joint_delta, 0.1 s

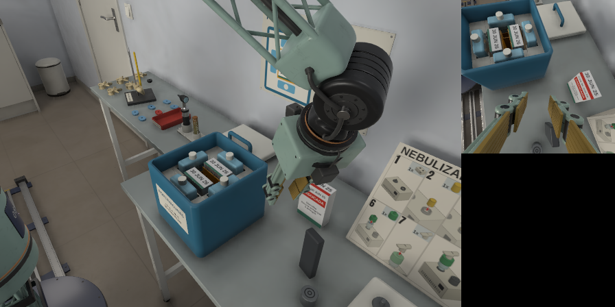R joints 50 48 83 23 64 -131, 653 -563 236, 14 38 -92, 92 -38 -1, 46. Torso joints 165. Camera 251 -875 712, 50 63 -59, 77 -63 -2

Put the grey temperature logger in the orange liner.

R505548417471539461500
